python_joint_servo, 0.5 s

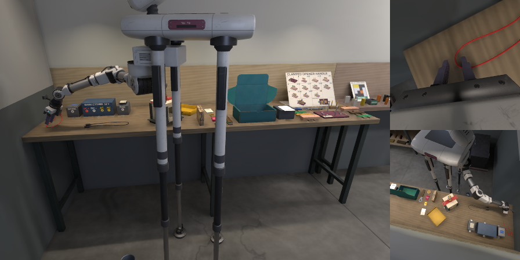R joints 47 92 -110 67 89 -42 -159, 961 -161 843, 52 3 -85, 7 -100 0, 29. Torso joints 661. Base. Camera -178 1101 1366, 13 -92 -38, -99 -14 0
arm.servo_j([0.828, 1.601, -1.928, 1.177, 1.545, -0.731, -2.781])
arm.gripper.move(0.029)
torso.move(0.661)
base.move(0.000, 0.000, 0.000)

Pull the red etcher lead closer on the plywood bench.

arm.servo_j([0.788, 1.539, -1.924, 1.095, 1.537, -0.713, -2.829])
